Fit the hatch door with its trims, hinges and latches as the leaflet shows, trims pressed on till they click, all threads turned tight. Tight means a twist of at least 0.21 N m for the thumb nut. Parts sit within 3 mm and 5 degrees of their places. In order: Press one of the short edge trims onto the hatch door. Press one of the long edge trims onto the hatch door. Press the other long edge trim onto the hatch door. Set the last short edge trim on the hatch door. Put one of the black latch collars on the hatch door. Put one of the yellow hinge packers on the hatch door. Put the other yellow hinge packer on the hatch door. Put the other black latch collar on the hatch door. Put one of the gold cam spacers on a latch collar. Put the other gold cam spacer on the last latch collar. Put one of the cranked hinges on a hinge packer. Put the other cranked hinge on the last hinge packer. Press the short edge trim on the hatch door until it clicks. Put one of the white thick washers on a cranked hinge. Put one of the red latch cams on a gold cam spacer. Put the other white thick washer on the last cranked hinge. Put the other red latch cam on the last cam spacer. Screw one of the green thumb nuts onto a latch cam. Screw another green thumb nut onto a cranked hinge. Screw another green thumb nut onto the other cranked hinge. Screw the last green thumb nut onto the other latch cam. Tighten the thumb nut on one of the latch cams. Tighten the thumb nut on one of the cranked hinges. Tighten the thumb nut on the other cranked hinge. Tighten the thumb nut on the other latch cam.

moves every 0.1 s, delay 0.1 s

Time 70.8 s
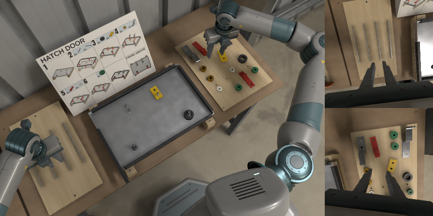C568 R563778427499600500596501527049e638712385 L404762301500600500584500553026e385706219

R532520520501504499500
R519512512
hold
R502500501
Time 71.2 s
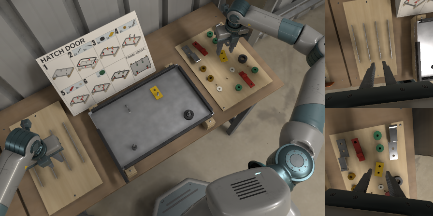C568 R572783432500600500597500524049e642713384 L404762302500600500584500553026e385705219

R500499500500500500500
hold
R500499499
hold
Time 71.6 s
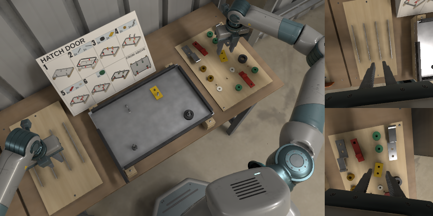C568 R572783432500600500597500524049e641713384 L404762302500600500585500553026e385705219

hold
R499498498
hold
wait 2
R500499499
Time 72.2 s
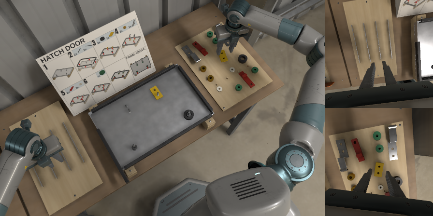C568 R571783432500600500597500524049e641713384 L404762302500600500584500553026e385705219

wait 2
R500508499
R500516499
R500521499
R500520499
R500515499
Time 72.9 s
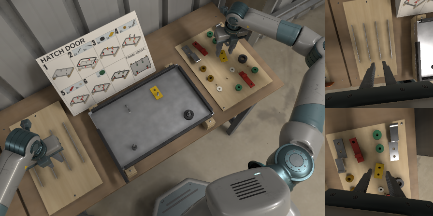C568 R571788432500600500597500524049e641715384 L404762301500600500584500553026e385705219

R500511499
hold
hold
hold
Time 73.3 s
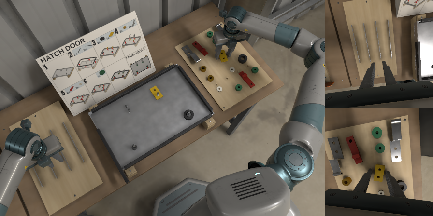C568 R571793432500600500597500524049e641717384 L404762302500600500585500553026e385705219

R501499499501500500460
R501499499501500500460
R501499499500500500469
hold
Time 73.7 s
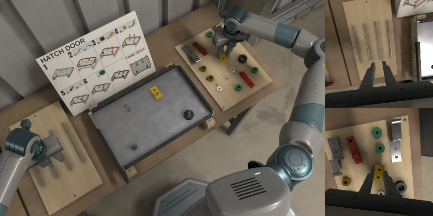C568 R571793432500600500597500524031e641717384 L404762301500600500584500553026e385705219

hold
hold
R494486495
R485472489500499500500
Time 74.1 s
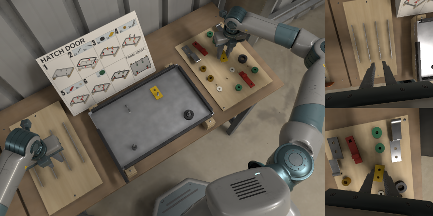C568 R571793432500600500597500524031e641717384 L404762302500600500584500553026e385705219

R469463479500497501500
R455463468500496500500
R444469461500495500500e467487515
R438475457500494500500
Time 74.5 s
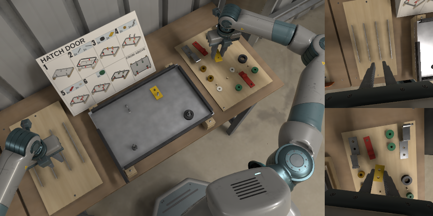C568 R560781425500600500596500527031e637714386 L405762301500600500584500553026e385705219

R436480456500494500500
R435484455499494500500
R435488454499494500500
R434490454499494501500e442495512
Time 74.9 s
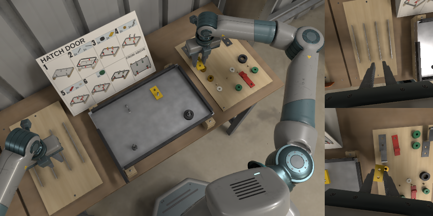C568 R534774408501600500594499534031e618710392 L404762301500600500584500553026e385705219

R434492454500494501500e437495510
R434493454500494501500e434494507 Le500501502
R434494454500494500500
R434496454500494500500
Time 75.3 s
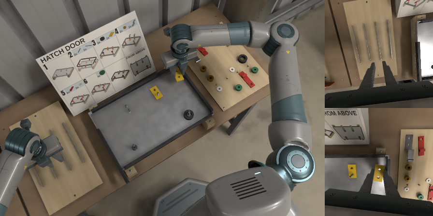C568 R511772392500600500591499541031e595708395 L404762301500600500585500553026e385705219

R434496455500495501500
R435498454500495501500
R436500455500494501500
R437501455500494501500
